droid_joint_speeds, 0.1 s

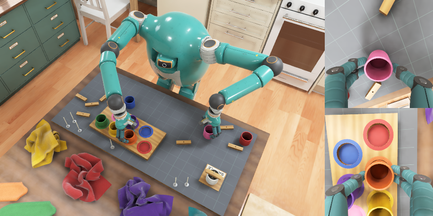R joints 120 20 -99 45 123 -72 44, 605 70 64, 1 20 -98, 100 0 1, 50, tips 0 -34 146, 12 33 147, -12 33 147. L joints 104 109 -93 124 99 -74 96, 366 402 56, 0 0 -100, -50 -87 0, 51, tips 0 34 146, 12 -33 146, -12 -33 147. Torso joints 434. Base. Camera 1129 569 1207, -52 -31 -79, -51 86 1

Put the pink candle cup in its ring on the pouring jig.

[0.04, -0.03, -0.01, -0.01, -0.03, -0.03, 0.04, 0.57, 0.000, -0.016, 0.002, 0.000, 0.019, 0.002, 0.000, 0.018, 0.002, 0.01, -0.03, 0.02, 0.00, 0.01, -0.02, 0.04, 0.72, 0.000, -0.038, -0.009, 0.000, 0.000, 0.000, 0.000, 0.000, 0.000, 0.000, 0.000, 0.000, 0.00]
